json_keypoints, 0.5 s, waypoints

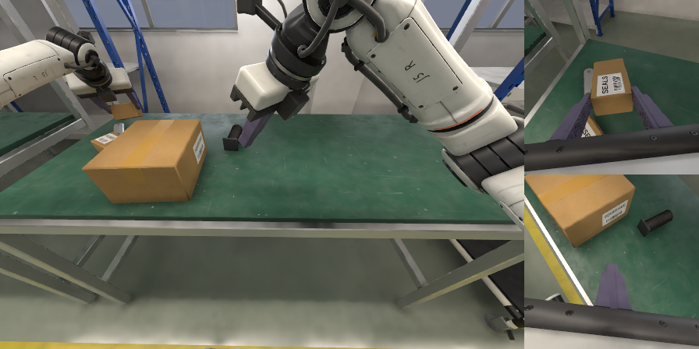R 478 39 168, 36 40 -84, 74 -67 0, 0. L 761 495 128, 62 35 -70, 49 -87 0, 73. Camera 154 1 359, 75 1 -67, 1 -100 0
{"right": {"points": [434.3, -9.6, 268.7, 470.4, 45.7, 168.0, 485.3, 32.3, 168.0]}, "left": {"points": [686.7, 453.3, 212.0, 783.9, 454.3, 127.6, 738.3, 535.6, 127.5]}}

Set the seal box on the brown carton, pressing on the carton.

{"right": {"points": [442.1, 4.0, 270.0, 477.6, 61.1, 170.1, 492.8, 48.1, 170.1]}, "left": {"points": [607.9, 404.9, 249.8, 713.1, 394.5, 179.1, 686.1, 474.3, 177.4]}}
